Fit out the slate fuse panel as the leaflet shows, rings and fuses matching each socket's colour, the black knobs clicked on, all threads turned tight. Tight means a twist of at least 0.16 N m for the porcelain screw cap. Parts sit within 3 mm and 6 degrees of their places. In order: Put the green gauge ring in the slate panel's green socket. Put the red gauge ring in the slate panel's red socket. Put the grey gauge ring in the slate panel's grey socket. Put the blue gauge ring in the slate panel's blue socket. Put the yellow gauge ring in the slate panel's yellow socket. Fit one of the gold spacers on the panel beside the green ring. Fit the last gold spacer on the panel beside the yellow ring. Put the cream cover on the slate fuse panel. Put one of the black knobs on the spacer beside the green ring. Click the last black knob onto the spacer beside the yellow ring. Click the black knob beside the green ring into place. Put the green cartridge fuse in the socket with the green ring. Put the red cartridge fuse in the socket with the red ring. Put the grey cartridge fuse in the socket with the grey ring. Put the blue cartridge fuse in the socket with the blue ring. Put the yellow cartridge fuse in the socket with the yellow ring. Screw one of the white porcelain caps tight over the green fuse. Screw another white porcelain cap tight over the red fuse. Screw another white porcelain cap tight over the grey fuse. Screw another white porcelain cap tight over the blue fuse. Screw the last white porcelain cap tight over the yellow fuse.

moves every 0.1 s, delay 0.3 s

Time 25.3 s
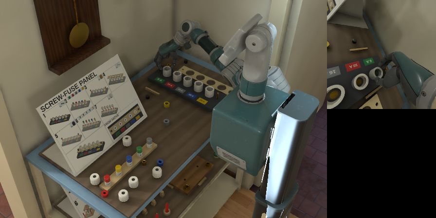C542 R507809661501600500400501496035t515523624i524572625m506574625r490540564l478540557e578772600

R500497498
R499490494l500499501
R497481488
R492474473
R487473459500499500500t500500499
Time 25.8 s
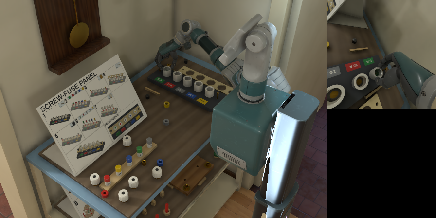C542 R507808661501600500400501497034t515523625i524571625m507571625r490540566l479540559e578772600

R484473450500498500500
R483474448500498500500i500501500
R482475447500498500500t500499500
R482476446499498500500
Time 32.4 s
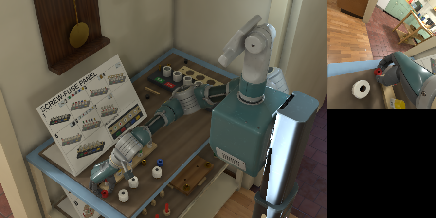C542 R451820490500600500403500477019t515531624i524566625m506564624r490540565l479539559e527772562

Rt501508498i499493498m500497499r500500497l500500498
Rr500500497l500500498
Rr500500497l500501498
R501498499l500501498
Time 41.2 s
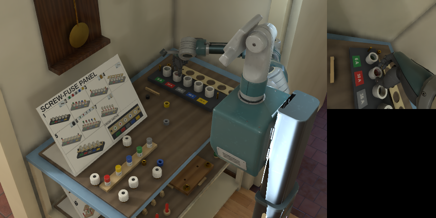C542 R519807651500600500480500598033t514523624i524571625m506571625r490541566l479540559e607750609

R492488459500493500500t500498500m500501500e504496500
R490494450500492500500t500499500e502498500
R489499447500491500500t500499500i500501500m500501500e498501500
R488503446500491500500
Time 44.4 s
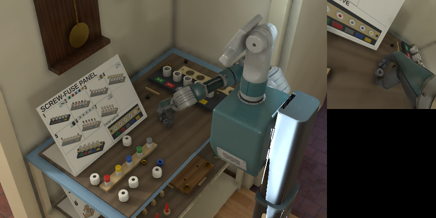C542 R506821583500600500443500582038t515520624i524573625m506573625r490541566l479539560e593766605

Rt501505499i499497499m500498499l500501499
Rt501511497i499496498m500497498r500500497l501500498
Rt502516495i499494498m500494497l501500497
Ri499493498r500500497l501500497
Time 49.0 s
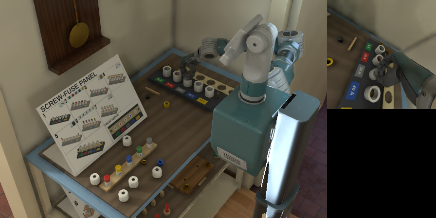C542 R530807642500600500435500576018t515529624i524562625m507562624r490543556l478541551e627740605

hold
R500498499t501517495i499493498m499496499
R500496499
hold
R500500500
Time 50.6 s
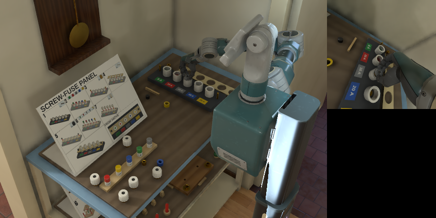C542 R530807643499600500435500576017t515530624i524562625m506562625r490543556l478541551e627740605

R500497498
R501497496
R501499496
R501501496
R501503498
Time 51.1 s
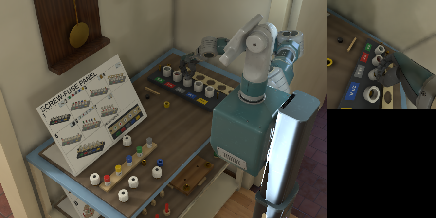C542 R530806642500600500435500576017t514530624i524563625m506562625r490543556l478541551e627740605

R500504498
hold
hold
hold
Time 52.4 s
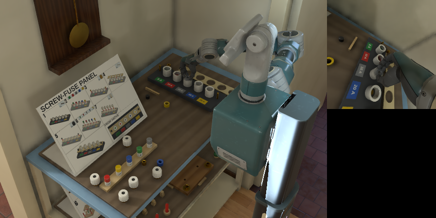C542 R531808642500600500435500576019t514529624i524563625m506563625r490543556l478541551e627740605

Rt500498500i500503500m500503500
Rt500495500i500505500m500506500r500500503l500499502
Rt501496500r500499504l501498505
Rr500497504l500499504
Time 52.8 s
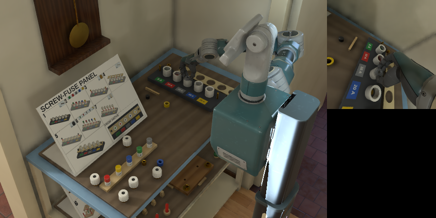C542 R531808642500600500435500576024t514527624i524566625m506566626r490543556l478541551e627740605

Rr500498505
Rr500499505l500500502
Rr500501503
Rr500500502
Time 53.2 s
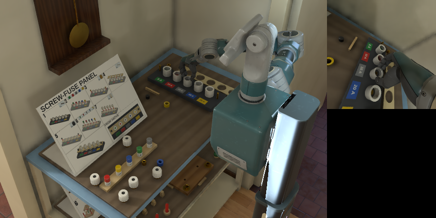C542 R531808642500600500435500576032t515523624i524570625m506571626r490540561l478540556e627740605

Ri500501500r500500502l500500502
hold
R500498498
R499490495500499500500l501500501
R497482489500497500500t500499500
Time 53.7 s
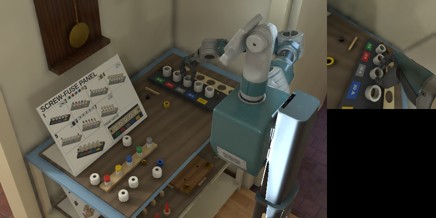C542 R531808642500600500435500576033t515523624i524571625m506571626r490540566l478540559e627740605

R492480473500491500500l501499501
R487486457500485500500m501501500
R482492447500481500500
R480497445500480500500t500499500i499501500m500501500
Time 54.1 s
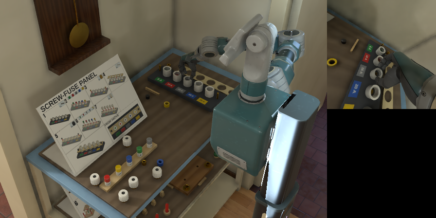C542 R529802635500600499429500571033t515523624i524571625m506571626r490540566l479539560e628739605

R479500444500480500500
R478502445500480500500i500501500
R478503445500480499500e482509506
R477503445500480499500t500499500i500501500m500501500e478509507
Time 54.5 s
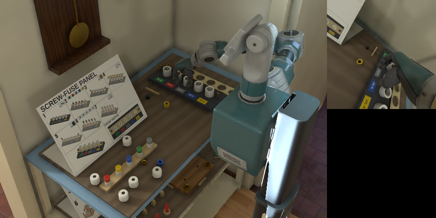C542 R521801613500600500413500549035t515522624i523572625m506572626r490540566l479539560e626740606

R478503445500480500500
R478503445499480500500t500499500
R479503445499480500500
R480502444500480500500t500499500i500501500m500501500
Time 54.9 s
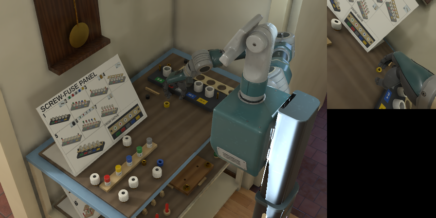C542 R512802592500600500403500523037t515521624i524573625m506573626r490540566l479539560e617745608

R482503444500481500500
R484503443500481500500
R486503443500480500500e464513499
R488502442500480500500e463512498
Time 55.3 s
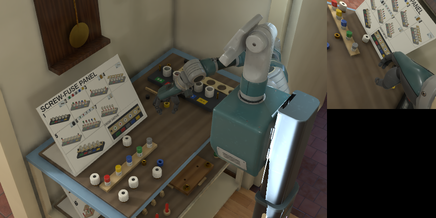C542 R504803570501600500400501496038t515521624i524574625m506574626r490540566l479539560e604752610

R490503442499481500500e463512496
R493506441499481500500
R497510443500481500500
R500514446500483500500
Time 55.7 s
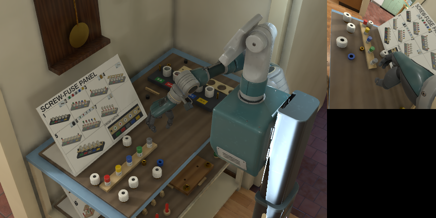C542 R500804547501600500405501469039t515520624i524574625m506574626r490540566l479539560e588757608

R501519461500488500500
R501521478499494500500
R501515492499498500500
hold
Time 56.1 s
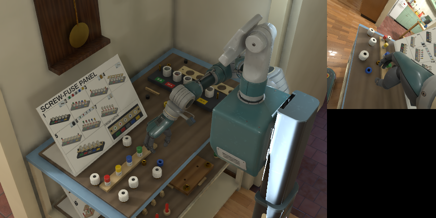C542 R499809529500600501413501451039t515520624i524574625m506574626r490540566l479539560e575765604

hold
R500500499
hold
hold
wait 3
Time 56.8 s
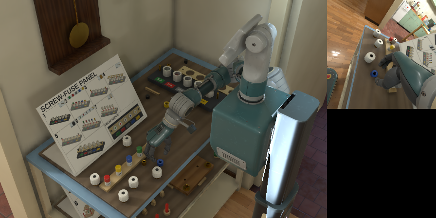C542 R500813528500600500414500449039t515520624i524574625m506574626r490540566l479539560e575767602

R500500499
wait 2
R501511498
R502521497
R503524497
R501518498
R500511499
hold
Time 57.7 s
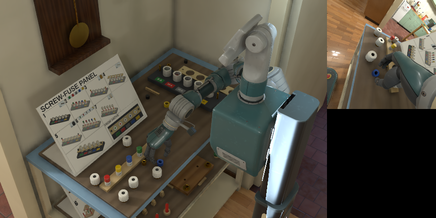C542 R500819527501600500414500449039t515520624i524574625m506574626r490540566l479539560e577770601

R501503499501500500500
hold
hold
Rt501499500m500502500
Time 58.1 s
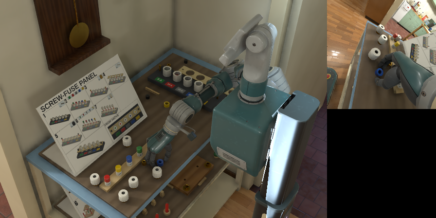C542 R500822527500600499414500449038t515520624i523573625m506573625r490540566l479539560e577771601

R501501499
R501497499t501499501
R501495499t500505500i500495500m500494500
Rt500511500i500489500m500489500
Rt500512500i500488500m500488500
Rt500504500i500499500m500499500l500500499
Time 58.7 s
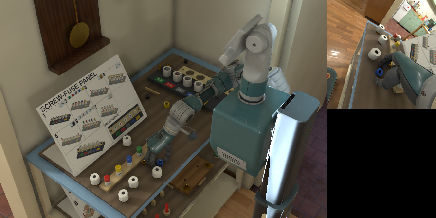C542 R500821527500600500414500449039t515520624i524573625m506574625r490540566l479539560e577771601

Rt501509497i499496498m500498498r500500497l500500498
Rt501515495i499493497m500495497l501500497
Rt501515495i499491497r500500497
Ri499490497m500494498r500500497l501500497
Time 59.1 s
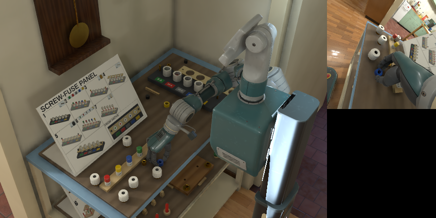C542 R500820527500600500414500449021t515530624i524566625m506565625r490540566l479539559e577771601

Rr500500497
Rr500500497l500500498
Rr500500497l500500498
R500498499
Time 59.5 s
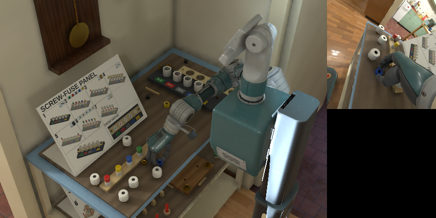C542 R500820527500600500414500449018t515531623i524565625m506564624r490540562l479539556e577771601

R500490499t502513496r500501497l500501498e497492504
R500480500
R503469506500498500500
R507465514500496500500r499501499l500501499
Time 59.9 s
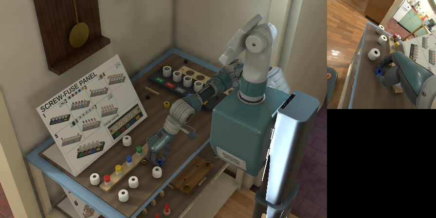C542 R500820527500600500414500449018t515531623i524565625m506564624r491540559l479539553e577770601

R513470530500493500500
R518479543500490500500
R521487551500489500500r500502499l500501499
R522491552500488500500
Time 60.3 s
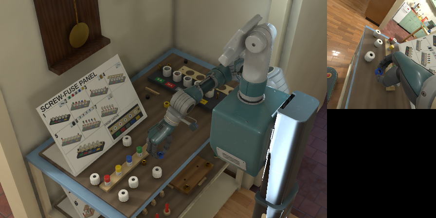C542 R503807533500600500416500445018t515531624i524565625m506563624r490541557l478541552e580760607

R522494552499488499500
R521495553500488499500
R522496553500488500500
R522496553500488500500
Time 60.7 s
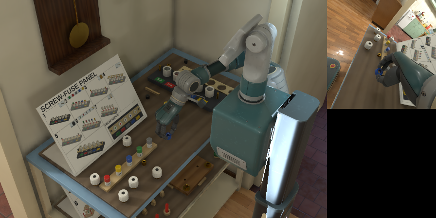C542 R510803552500600500425500434018t515531624i524565625m506563624r490543556l478542551e600748611

R523495553500488500500
R522495552500488500500
R522496552500488500500e513491498
R522496553500488499500e508492499
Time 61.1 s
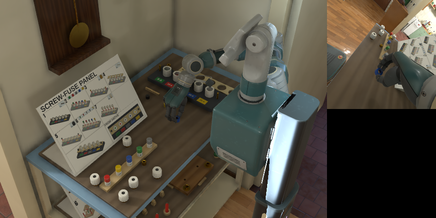C542 R520801577500600500438500422018t515531624i524565625m506563624r490543556l478542551e613743610

R522495553501488499500
R522495552501487500500
R522497553501487500500
R522498553501488500500
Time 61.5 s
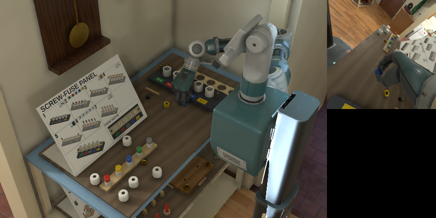C542 R529800599500600500452500413018t515531624i524565625m506563624r490543556l478542551e617740609

R521500553501488499500
R521504550501489499500
R516511540501491499500e480503505
R511515526501493499500
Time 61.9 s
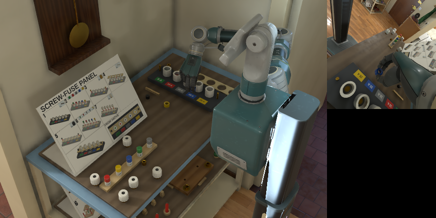C542 R536799618499600500465499406018t515531624i524565625m506563624r490543556l478542551e615741610

R505511512
R502505503
hold
hold
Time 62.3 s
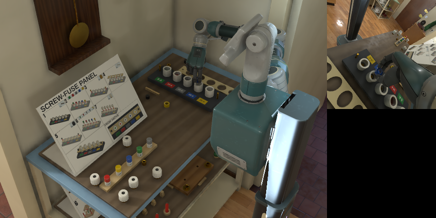C542 R542804633500600500476499403018t515531624i524565625m506563624r490543556l478542551e609742611

hold
hold
hold
R501503499
R501506500
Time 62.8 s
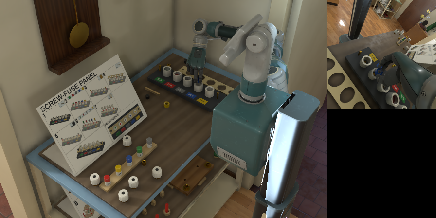C542 R542804634500600500476500403018t515531624i524565625m506563624r490543556l478542551e609742611

R500507499
R499505498
R498504498
R499503498
R499502498
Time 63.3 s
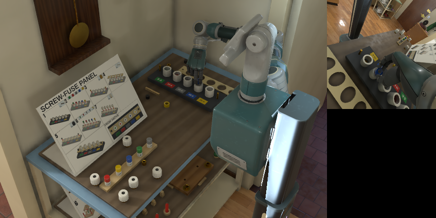C542 R542807634500600500476500403018t515531624i524565625m506563624r490543556l478542551e608743611

hold
hold
hold
hold
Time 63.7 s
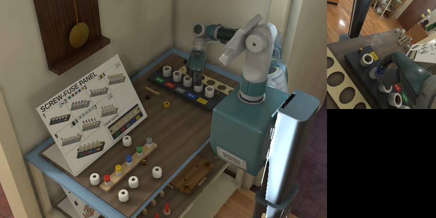C542 R542808634500600500476500403018t515531624i524565625m506563624r490543556l478542551e608743611

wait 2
Rt501507498i499495499m500497499
Rt501500500i500499500m500499500
Rt500499500i500501500m500501500
Rt500499500i500502500m500502500
Rt500499500i500502500m500503500
Rt500498500i500503500m500503500
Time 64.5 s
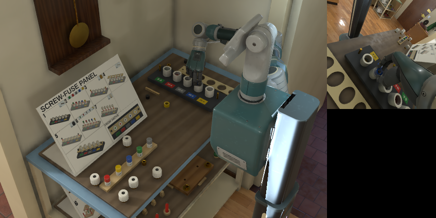C542 R542808634500600500476500403021t516529624i524566625m506564624r490543556l478542551e608743611

Rt500497500i500503500
Rt499496500m500503500r500498504l500499504
Rt499496500m500503501r500499504l500499503
Ri499501500r500498507l501498506
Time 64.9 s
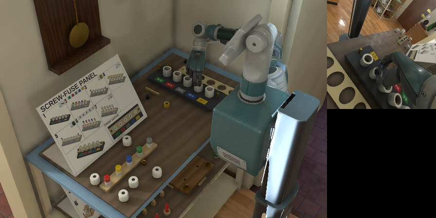C542 R542808634500600500476500403026t516527624i524569625m506567624r490543556l478542551e608743611

Rl500499503
Rr500499505l500500503
Rr500500502l500500502
Rr500500502
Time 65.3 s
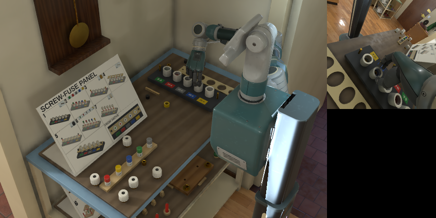C542 R542808634500600500476500403032t515524624i524571625m506570625r490540563l478539557e608743611

hold
R500498498l501500501
R498490497500502500500
R494483495500505500500t500499500i500501500m500501500
R486484491500510500500
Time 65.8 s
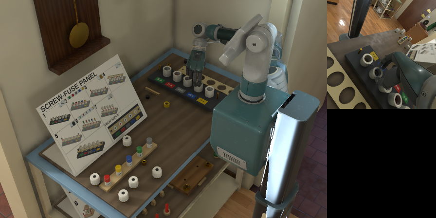C542 R542808633500600500476500403032t515523624i523571625m506570625r490540566l478539559e608743611

R478491486500515500500t500498500m500502500
R474496483500518500500m500501500
R474499482500519501500i500501500m500501500
R474501483500519501500
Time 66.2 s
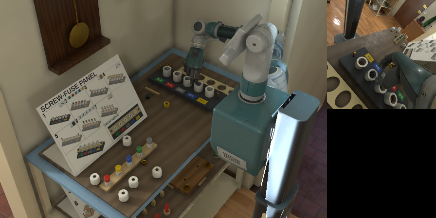C542 R537803631501600500464500407034t515522624i523572625m506571625r490540566l479540559e609742611

R474503483500520500500t500499501i500501500m500501500
R473505483500520500500e500499500
R474506483500519500500t500499500i500501500m500501500
R474507484500519501500m500501500
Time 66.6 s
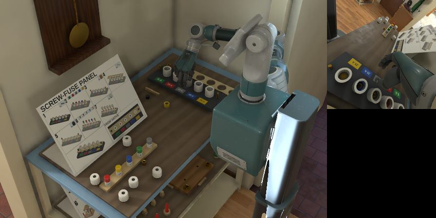C542 R526803624501600500441500419037t515521624i523573625m506573625r490540566l479540559e610743611

R474508483500519501500
R474510483501519501500
R474512483501518500500
R479516486500515500500
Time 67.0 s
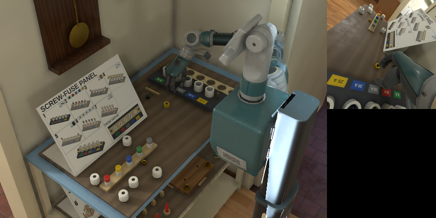C542 R515806618500600500422500438039t515520624i523573625m506574625r490540566l479540559e609743611

R484517489500512500500
R492512494
hold
hold
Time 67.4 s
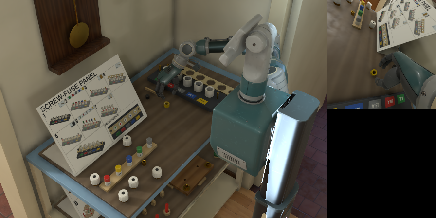C542 R507812613501600500410501456039t515520624i523573625m506574625r490540566l479540559e606746611

hold
R500499498
hold
hold
hold
